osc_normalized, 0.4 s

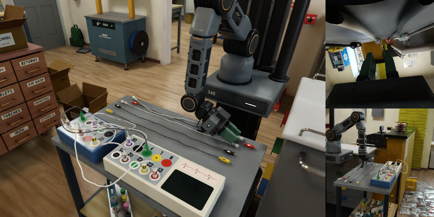R 373 131 886, -3 88 -47, -100 -3 0, 22. Base. Camera 1004 283 1372, -69 -50 -53, -59 81 1

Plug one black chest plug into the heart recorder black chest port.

[-0.013, 0.001, -0.037, 0.002, 0.000, -0.016, 0.53, 0.000, 0.000, 0.000]
